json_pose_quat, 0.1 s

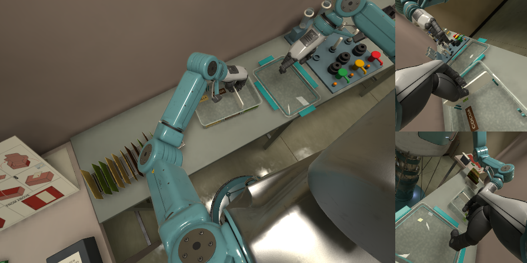R 429 -235 141, 0 0 -100, -8 100 0, 36, tips 15 12 112, 15 82 113, 6 44 74. L 468 -50 79, 0 -5 -100, -4 100 -5, 0, tips 15 -39 124, 22 -52 126, 4 -54 125. Base. Camera 134 204 786, 32 -9 -94, -40 -91 -5
{"right": {"position": [0.429, -0.235, 0.141], "rotation": [0.000, 0.038, -0.999, -0.001], "gripper": 0.036, "thumb": [0.015, 0.012, 0.112], "index": [0.015, 0.082, 0.113], "middle": [0.006, 0.044, 0.074]}, "left": {"position": [0.468, -0.050, 0.079], "rotation": [0.001, -0.018, 1.000, -0.026], "gripper": 0.000, "thumb": [0.015, -0.039, 0.124], "index": [0.022, -0.052, 0.126], "middle": [0.004, -0.054, 0.125]}, "base": [0.000, 0.000, 0.000]}

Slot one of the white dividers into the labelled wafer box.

{"right": {"gripper": 0.037, "middle": [0.006, 0.044, 0.075]}, "left": {"position": [0.469, -0.049, 0.078], "rotation": [0.000, -0.019, 0.999, -0.026], "thumb": [0.017, -0.052, 0.119], "index": [0.020, -0.043, 0.122], "middle": [0.004, -0.050, 0.123]}}
